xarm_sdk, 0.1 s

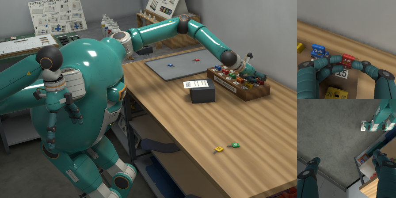R 202 -464 254, 0 0 -100, 0 100 0, 126, tips 0 -75 146, 12 74 147, -12 74 147. L 703 432 73, 56 54 -63, 79 -58 21, 17, tips 0 19 130, 12 -18 131, -12 -14 130. Base. Camera 807 -1254 818, -34 83 -45, 94 34 -8
right.set_servo_cartesian([202.4, -464.0, 254.0, 180.0, 0.0, 180.0])
right.set_gripper_position(850)
right.move_thumb(0.0, -74.9, 145.6)
right.move_index(11.5, 73.6, 146.7)
right.move_middle(-11.5, 73.6, 146.7)
left.set_servo_cartesian([702.6, 431.7, 72.7, 161.8, -48.4, 67.8])
left.set_gripper_position(117)
left.move_thumb(0.0, 18.8, 129.7)
left.move_index(11.5, -17.7, 130.9)
left.move_middle(-11.5, -13.7, 129.7)
base.move(0.0, 0.0, 0.0)

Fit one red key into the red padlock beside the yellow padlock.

right.set_servo_cartesian([202.4, -464.1, 253.9, 180.0, 0.0, 180.0])
left.set_servo_cartesian([702.6, 431.6, 68.7, 161.7, -48.4, 67.4])
left.set_gripper_position(90)
left.move_thumb(0.0, 16.1, 128.1)
left.move_index(11.5, -13.8, 129.1)
left.move_middle(-11.5, -13.2, 129.4)
base.move(0.2, -0.1, 0.0)
